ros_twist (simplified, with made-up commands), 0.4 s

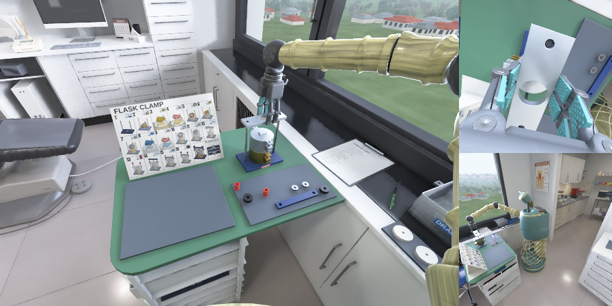R 853 -227 232, 0 0 -100, -95 -31 -1, 56. Base. Head -5 40. Camera 135 -9 656, 76 -7 -64, -9 -100 0

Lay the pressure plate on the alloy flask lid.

twist: {linear: {x: 0.000, y: -0.001, z: -0.026}, angular: {x: 0.00, y: 0.00, z: 0.00}}
gripper: {position: 0.046}
cmd_vel: {linear: {x: 0.000, y: 0.000}, angular: {z: 0.000}}
head: {pan: 0.00, tilt: 0.00}
